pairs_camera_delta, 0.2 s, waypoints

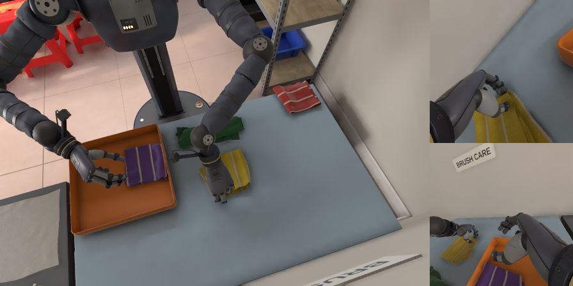R -274 74 729, 83 17 53, 24 74 -63, 50, tips 14 14 124, 23 79 125, 6 79 125, -10 40 66, -21 39 59. L 14 163 842, 18 45 87, -28 -83 49, 24, tips 15 -27 124, 24 -66 125, 6 -66 125, -10 -40 66, -21 -40 59. Base. Camera 847, -3 -45 -89

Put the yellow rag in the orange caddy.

R: position x=+0 y=+0 z=+0 rotation rx=+0.1 ry=+0.2 rz=-0.2 grip=-1 thumb thumb_x=+0 thumb_y=+0 thumb_z=+0 index index_x=+0 index_y=+0 index_z=+0 middle middle_x=+0 middle_y=+0 middle_z=+1 ring ring_x=+0 ring_y=+0 ring_z=+0 little little_x=+0 little_y=+0 little_z=+0 | L: position x=+0 y=+0 z=+0 thumb thumb_x=+0 thumb_y=+0 thumb_z=+0 index index_x=+0 index_y=+0 index_z=+0 middle middle_x=+0 middle_y=+0 middle_z=+0 ring ring_x=+0 ring_y=-1 ring_z=+0 little little_x=+0 little_y=+0 little_z=+0 | base forward=+0 left=+0 turn_left=+0.0
